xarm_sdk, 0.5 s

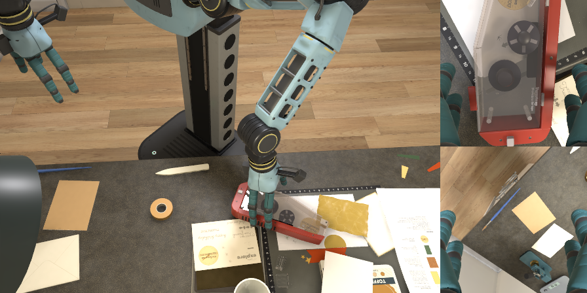R 465 92 312, 0 0 -100, 0 100 0, 112, tips 19 -66 131, 19 66 131, -19 66 131, -19 -66 131. L 262 553 55, -1 25 -97, 94 33 8, 112, tips 19 66 131, 19 -66 131, -19 -66 131, -19 66 131. Camera 643 733 829, -44 -39 -81, -66 75 0
right.set_servo_cartesian([465.5, 92.3, 311.7, -179.9, -0.1, -179.9])
right.set_gripper_position(850)
right.move_thumb(18.6, -65.8, 131.2)
right.move_index(18.6, 65.7, 131.2)
right.move_middle(-18.6, 65.7, 131.2)
right.move_ring(-18.6, -65.7, 131.2)
left.set_servo_cartesian([262.4, 552.7, 54.6, 175.3, -13.5, 110.5])
left.set_gripper_position(850)
left.move_thumb(18.6, 66.1, 131.0)
left.move_index(18.6, -66.1, 131.0)
left.move_middle(-18.6, -66.1, 131.0)
left.move_ring(-18.6, 66.1, 131.0)

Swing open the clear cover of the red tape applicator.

right.set_servo_cartesian([465.2, 92.3, 311.8, -180.0, -0.1, -179.9])
left.set_servo_cartesian([261.3, 555.2, 30.2, 175.2, -15.7, 110.6])
